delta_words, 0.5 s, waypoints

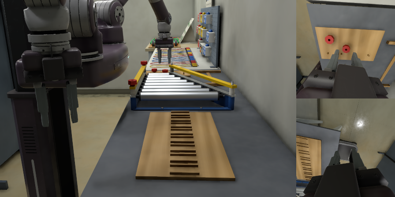R -169 178 503, 0 100 0, -95 0 -31, 40. L 83 249 1571, 0 100 0, 98 0 -21, 42. Base. Camera 325, -1 28 96, 100 3 0

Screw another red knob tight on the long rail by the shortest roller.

R right 0 L right 1 down 50 near 2 cw 2 B500500500
